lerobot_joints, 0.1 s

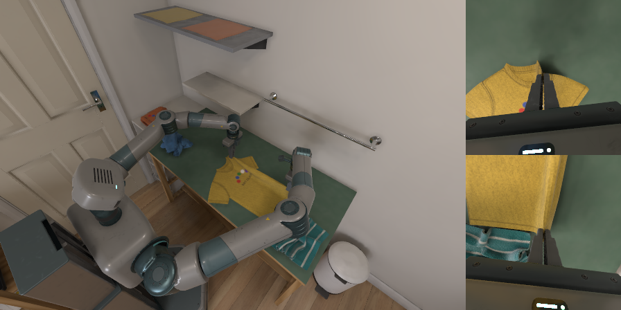R joints 107 32 -117 64 -69 81 -67, 755 -319 70, 0 0 -100, 100 7 0, 4. L joints 99 13 -98 66 -81 90 -34, 727 68 69, 0 4 -100, 100 7 0, 4. Torso joints 536. Base. Camera 75 -496 995, 52 44 -73, 66 -75 2
{"right_j1.pos": 107.4, "right_j2.pos": 32.0, "right_j3.pos": -116.8, "right_j4.pos": 63.7, "right_j5.pos": -69.1, "right_j6.pos": 81.1, "right_j7.pos": -67.2, "right_grip.pos": 3, "left_j1.pos": 99.3, "left_j2.pos": 13.1, "left_j3.pos": -98.3, "left_j4.pos": 66.0, "left_j5.pos": -80.5, "left_j6.pos": 89.6, "left_j7.pos": -33.8, "left_grip.pos": 3, "t1.pos": 536.1, "forward.pos": 0.0, "left.pos": 0.0, "turn_left.pos": 0.0}

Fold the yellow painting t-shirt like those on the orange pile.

{"right_j1.pos": 109.5, "right_j2.pos": 33.9, "right_j3.pos": -116.7, "right_j4.pos": 67.7, "right_j5.pos": -69.6, "right_j6.pos": 81.0, "right_j7.pos": -65.2, "right_grip.pos": 4, "left_j1.pos": 100.8, "left_j2.pos": 14.6, "left_j3.pos": -97.6, "left_j4.pos": 70.0, "left_j5.pos": -80.5, "left_j6.pos": 89.5, "left_j7.pos": -31.2, "left_grip.pos": 5, "t1.pos": 536.3, "forward.pos": -0.2, "left.pos": 0.0, "turn_left.pos": 0.0}
